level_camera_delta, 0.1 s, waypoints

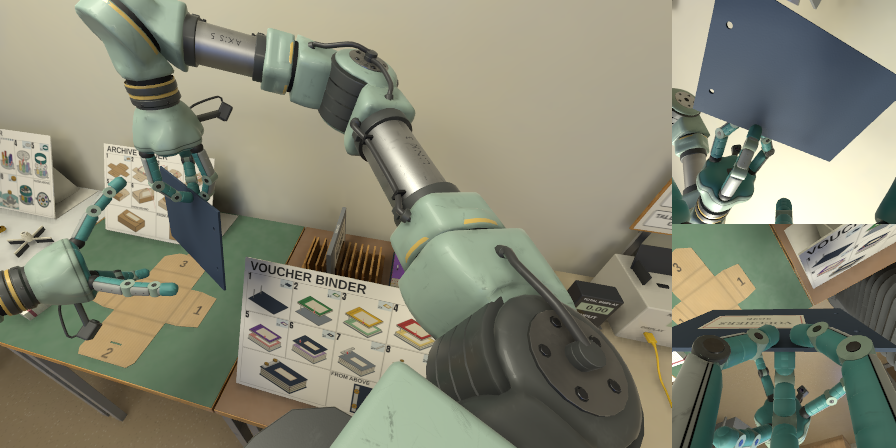R -237 289 412, 0 100 0, 25 0 -97, 7, tips 0 -13 147, 13 7 147, -6 4 142. L -300 352 355, 71 18 69, -46 85 25, 142, tips 0 108 127, 96 -55 128, -94 -54 130. Base. Head -49 40. Camera 724, 0 65 76, 100 0 0

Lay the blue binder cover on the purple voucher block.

R499501498500500500493t500506497i490503497m513491490 L501500500500500498500t500501499i500501500m498499498 B500500500 E503500
